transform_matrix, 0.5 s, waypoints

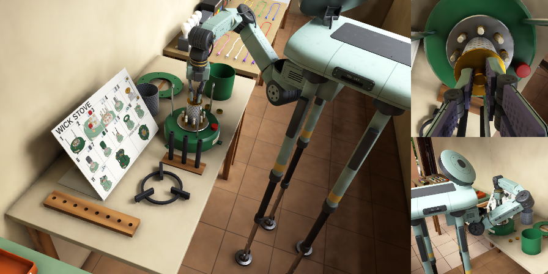R 484 253 204, 1 -1 -100, -75 -66 0, 13. Base. Camera -123 1125 959, 39 -63 -67, -80 -60 10
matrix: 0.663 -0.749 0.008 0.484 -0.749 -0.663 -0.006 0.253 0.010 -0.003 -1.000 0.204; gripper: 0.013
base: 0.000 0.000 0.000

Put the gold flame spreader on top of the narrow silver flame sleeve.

matrix: 0.663 -0.749 0.009 0.484 -0.749 -0.663 -0.006 0.253 0.011 -0.003 -1.000 0.203; gripper: 0.024
